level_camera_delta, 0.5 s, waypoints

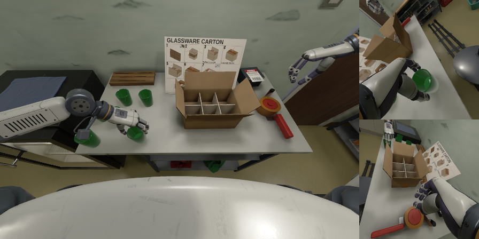R 458 308 379, -12 97 -21, -86 0 51, 10, tips 15 34 124, 21 59 125, 4 59 125, -12 60 122, -28 62 109. L -197 475 242, 0 100 0, -99 0 -13, 77, tips 15 -1 125, 24 -94 126, 6 -93 126, -10 -40 65, -21 -39 59. Base. Head 0 57. Camera 555, 0 84 54, 100 0 0

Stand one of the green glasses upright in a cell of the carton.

R500500500500500500501t500500500i500500500m500500500r500500500l500500500 L500500500500500500475t501492499i500508500m500510500r500500500l500500500 B500500500 E500500
